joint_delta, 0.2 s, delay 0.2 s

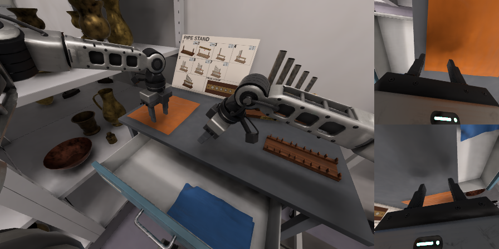R joints 81 19 -79 99 -102 73 7, 449 59 879, 17 42 -89, -94 34 -2, 56. L joints 114 43 -121 89 104 -77 110, 502 264 878, 3 5 -100, 94 -34 1, 56. Torso joints 309. Base. Camera 121 26 1192, 73 23 -64, 30 -95 0

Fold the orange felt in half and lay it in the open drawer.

R471396521299473383415500 L459426472288461502354500 B500500500
